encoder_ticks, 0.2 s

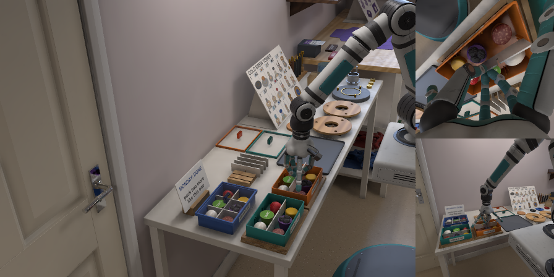R joints -35 13 125 -1 41 37, 407 244 78, 2 0 -100, 100 -2 2, 6, tips 0 -5 145, 112 -37 129, 7 12 146, -7 12 147, -112 -36 130. Torso joints 584. Base. Camera -2 1631 988, 43 -77 -47, -89 -46 -6
1645,2200,3467,2039,2514,2473,6,0,-5,145,112,-37,129,7,12,146,-7,12,147,-112,-36,130,584,0,0,2048

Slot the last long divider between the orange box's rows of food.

1662,2206,3428,2078,2592,2429,6,0,-6,144,112,-37,129,7,12,145,-8,12,146,-112,-37,130,584,0,0,2048
